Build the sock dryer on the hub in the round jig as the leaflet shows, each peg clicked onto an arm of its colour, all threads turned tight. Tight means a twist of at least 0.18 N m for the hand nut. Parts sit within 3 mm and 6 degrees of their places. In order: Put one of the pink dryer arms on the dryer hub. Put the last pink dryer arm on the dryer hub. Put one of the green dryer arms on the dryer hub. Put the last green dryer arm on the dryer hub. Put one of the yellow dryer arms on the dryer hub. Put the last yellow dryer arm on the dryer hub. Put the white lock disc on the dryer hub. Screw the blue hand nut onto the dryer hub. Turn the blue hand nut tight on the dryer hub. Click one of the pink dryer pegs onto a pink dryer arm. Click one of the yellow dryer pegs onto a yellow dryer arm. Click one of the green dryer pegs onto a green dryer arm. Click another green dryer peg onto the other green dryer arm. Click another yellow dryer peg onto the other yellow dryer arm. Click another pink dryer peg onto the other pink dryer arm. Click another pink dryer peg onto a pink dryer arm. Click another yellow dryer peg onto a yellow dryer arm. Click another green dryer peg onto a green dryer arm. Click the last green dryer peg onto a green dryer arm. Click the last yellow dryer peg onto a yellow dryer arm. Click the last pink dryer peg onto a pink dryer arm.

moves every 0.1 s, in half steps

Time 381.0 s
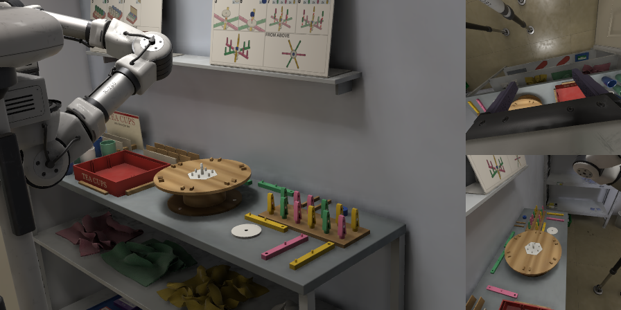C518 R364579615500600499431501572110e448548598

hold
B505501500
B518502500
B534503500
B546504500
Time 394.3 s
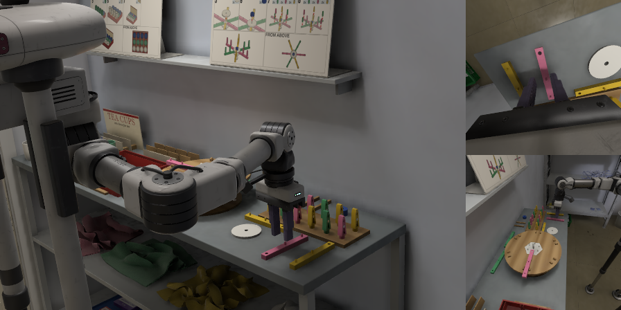C518 R514650559500600500437500578029e464593484

R500504500
R500502500500498500500
hold
R500500500500500500500
hold
hold
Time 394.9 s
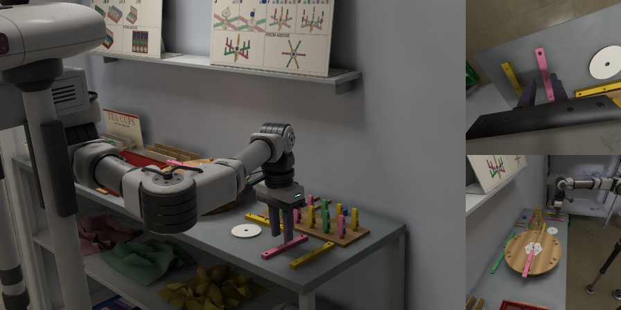C518 R514650559500600500437500578029e464593484

R498508501
R496518505
R496530505
R497534503
R498530501
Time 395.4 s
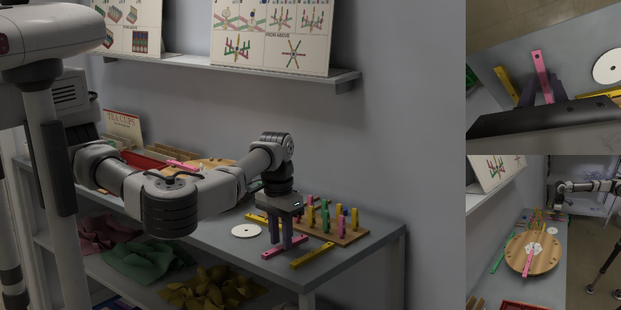C518 R513656560500600500437500578029e464595485

R500520500
R500510500
hold
hold
R500500500500500500470
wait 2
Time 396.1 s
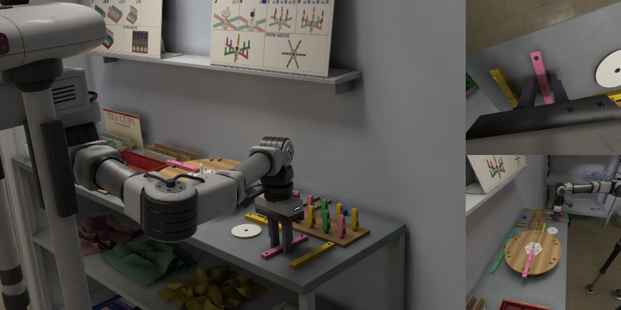C518 R513658560500600500437500578029e464597485

hold
hold
hold
hold
hold
R500482500e500498500
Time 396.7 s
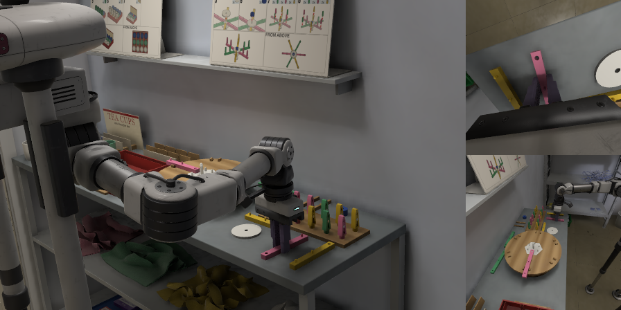C518 R513658560500600500437500578014e464597485

R500460500500502500500e502488501
R496428507500514500500e504470499
R491402518500528500500e513456506
R480392542500546500500
R467400566500558500500
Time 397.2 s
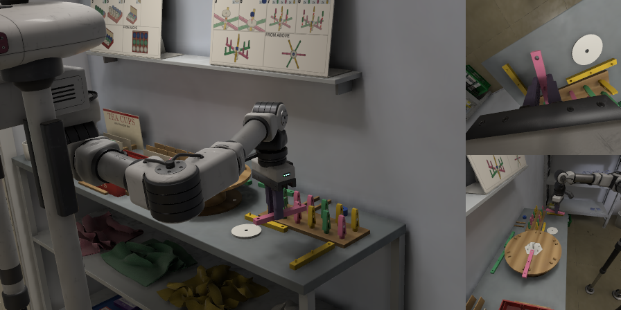C518 R510637566501600500457500590014e466589486

R457424588500570500500
R449448600502574501500
R447468608501578502500
R446478612502580501500
R443488615502580501500
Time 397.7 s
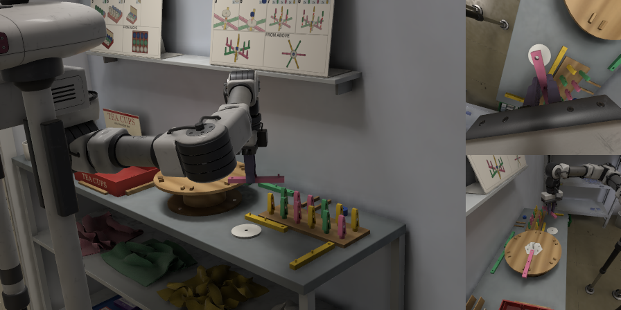C518 R498626592501600499523501597014e480578502

R443496615502578501500
R443502617504572501500
R443506617502566501500
R443514615502550501500
R448522606502534501500
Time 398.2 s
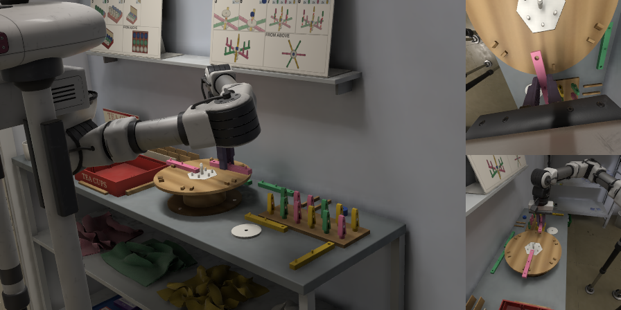C518 R483628621500600499570501572014e493571529

R463526575
R480526542502506501500
R494520515
R498512506
hold
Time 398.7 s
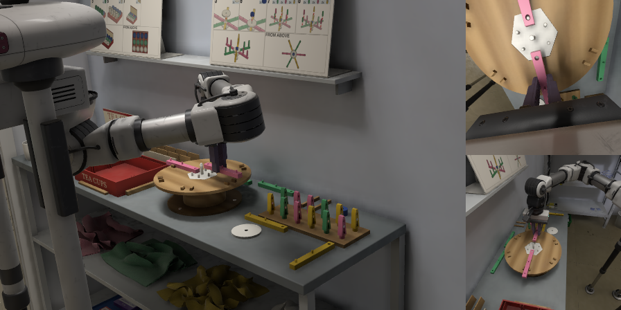C518 R479633629500600500573500568014e495573541

hold
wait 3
R500506500
R498510499
R498514501
R498512501
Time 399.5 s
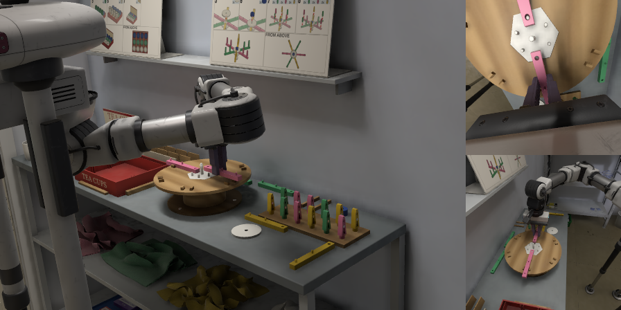C518 R479635629500600500573500568014e495573541

R499512502
R500510500
R500512500
R500512500
R500510500
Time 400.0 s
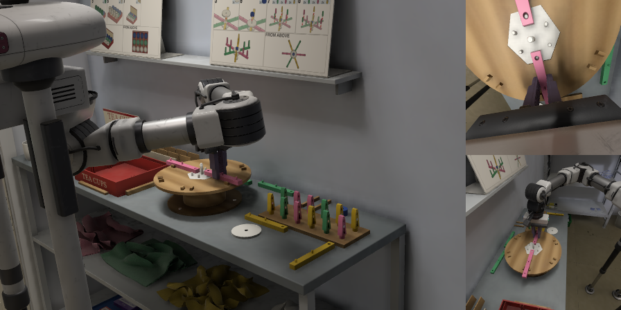C518 R479638629500600500573500568014e496575541

R500508500
hold
hold
hold
R500500500500500500515
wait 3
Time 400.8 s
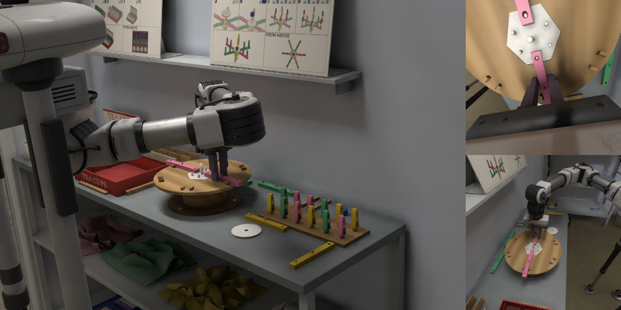C518 R479638629500600500573500568027e496575541

hold
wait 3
R500484500
R502466501502496499500
R516436509506484493500
R536418518510468486486
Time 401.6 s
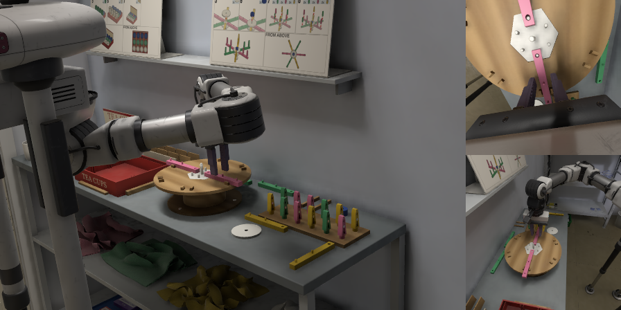C518 R480632630502600502570498571029e495572540

R562418532515450475500
R581436545518438466500
R591462554516430457500
R594488557513424452500
R588516556506422450500
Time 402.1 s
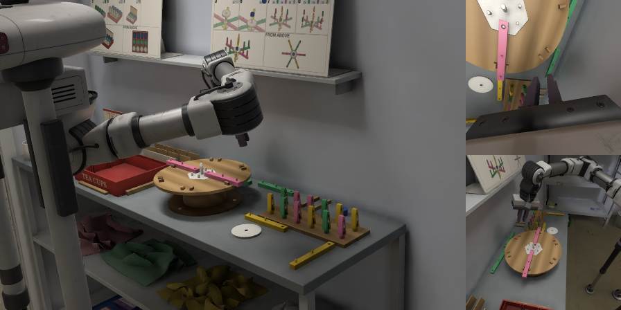C518 R500618641525594522518473595015e494568539

R581538554499422450500
R567560550491422452500
R557576543483426456500
R543588533476432466500e508530525
R531592523472444480500
